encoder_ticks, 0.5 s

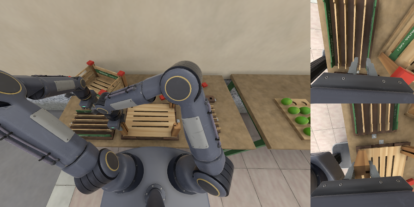R joints -50 56 17 88 -27 58 -9, 284 201 159, -1 0 -100, 100 -1 -1, 36. L joints 27 24 2 102 -26 48 -98, 415 399 131, 0 0 -100, 100 -1 0, 24. Torso joints 535. Base. Camera 43 3 746, 56 1 -83, 1 -100 0
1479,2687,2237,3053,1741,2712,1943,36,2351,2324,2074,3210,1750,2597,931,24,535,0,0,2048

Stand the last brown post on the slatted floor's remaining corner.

1474,2693,2232,3054,1735,2709,1948,24,2351,2324,2074,3210,1750,2597,931,24,535,0,0,2048
